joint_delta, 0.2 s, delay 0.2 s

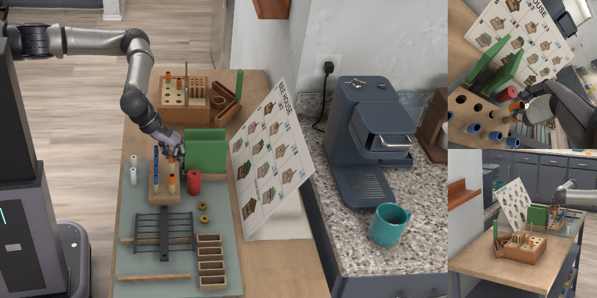R joints 59 82 -56 107 132 -81 -81, -240 -518 962, 0 0 -100, -37 -93 0, 10, tips 12 28 104, 20 50 105, 5 50 105, -8 34 48. Torso joints 799. Base. Camera -1289 -403 1897, 74 -19 -65, -19 -98 6

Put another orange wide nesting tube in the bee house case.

R435524406480441356587490t501510497i499495498m500495498r500501498 B500500500
